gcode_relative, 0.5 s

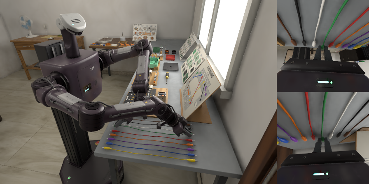R 714 41 25, 63 31 -72, -36 93 8, 10. L 323 -45 28, -60 -32 -73, 39 -92 9, 10. Base. Camera 725 -643 657, -35 79 -50, 92 40 -1

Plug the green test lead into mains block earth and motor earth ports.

T1 G91 G1 X-18.4 Y-24.4 Z51.9 A17.9 B17.6 C-15.1 S0.0
T2 G91 G1 X5.1 Y57.7 Z54.9 A-16.3 B-22.7 C-4.9 S0.0
